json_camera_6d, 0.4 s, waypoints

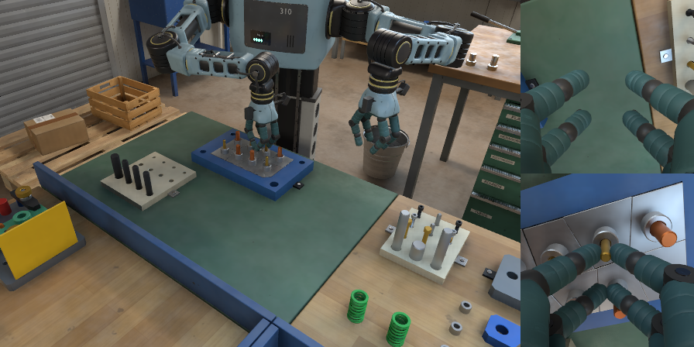R 4 -83 1190, -1 82 57, 60 46 -65, 5, tips 19 -11 131, 19 9 131, -19 6 130, -19 -7 130. L 259 -72 985, -1 82 58, 59 47 -66, 27, tips 18 21 131, 19 -22 131, -19 -21 131, -19 21 131. Base. Camera 1570, 1 -82 -57
{"right": {"position": [0.004, -0.083, 1.190], "rotation": [0.799, -0.341, 0.495, 0.601, 0.462, -0.652], "gripper": 0.005, "thumb": [0.019, -0.011, 0.131], "index": [0.019, 0.009, 0.131], "middle": [-0.019, 0.006, 0.130], "ring": [-0.019, -0.007, 0.130]}, "left": {"position": [0.259, -0.072, 0.985], "rotation": [0.806, -0.336, 0.487, 0.592, 0.467, -0.657], "gripper": 0.027, "thumb": [0.018, 0.021, 0.131], "index": [0.019, -0.022, 0.131], "middle": [-0.019, -0.021, 0.131], "ring": [-0.019, 0.021, 0.131]}, "base": [0.000, 0.000, 0.000]}

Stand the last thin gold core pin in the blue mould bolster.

{"right": {"position": [-0.027, -0.101, 1.162], "rotation": [0.914, -0.228, 0.335, 0.405, 0.527, -0.747], "gripper": 0.021, "thumb": [0.019, -0.019, 0.131], "index": [0.019, 0.018, 0.131], "middle": [-0.019, 0.017, 0.131], "ring": [-0.019, -0.017, 0.131]}, "left": {"position": [0.259, -0.072, 0.985], "rotation": [0.806, -0.336, 0.487, 0.592, 0.467, -0.657], "gripper": 0.027, "thumb": [0.019, 0.021, 0.131], "index": [0.019, -0.022, 0.131], "middle": [-0.019, -0.022, 0.131], "ring": [-0.019, 0.021, 0.131]}, "base": [0.000, 0.000, 0.000]}
